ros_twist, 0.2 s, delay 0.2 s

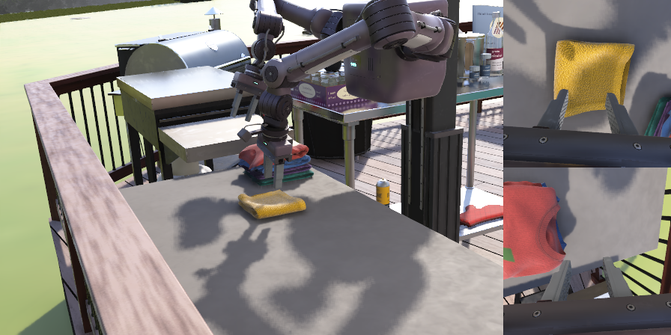R 441 -205 1001, 42 0 -91, 91 0 42, 40. L 487 108 895, 0 -22 -98, 0 -98 22, 48. Base. Camera 1063 1408 1375, -35 -89 -30, -92 39 -7

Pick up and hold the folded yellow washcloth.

right_twist: {linear: {x: 0.000, y: 0.000, z: 0.000}, angular: {x: 0.00, y: 0.00, z: 0.00}}
right_gripper: {position: 0.040}
left_twist: {linear: {x: 0.002, y: 0.040, z: -0.032}, angular: {x: -0.21, y: 0.00, z: 0.00}}
left_gripper: {position: 0.051}
cmd_vel: {linear: {x: 0.000, y: 0.000}, angular: {z: 0.00}}
